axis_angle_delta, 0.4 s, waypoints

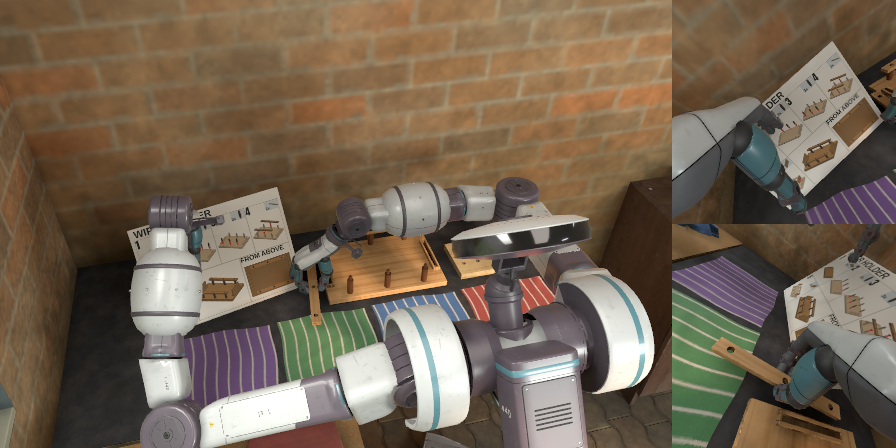R 607 316 50, 0 0 -100, 13 99 0, 21, tips 21 35 153, 30 76 154, 6 77 154. L 593 613 247, 0 0 -100, -100 0 0, 119, tips 21 14 152, 30 -130 154, 6 -130 154. Base. Camera -582 509 1261, 76 -17 -63, -22 -97 -1

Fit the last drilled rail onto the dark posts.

right position: -0.3 -1.6 7.0; rotation: 0.04 -0.01 -1.00 4.6; gripper: 0.6; thumb: 0.1 1.5 -0.4; index: 0.0 -0.9 -0.3; middle: 0.0 -0.5 -0.2
left position: 0.0 0.0 0.0
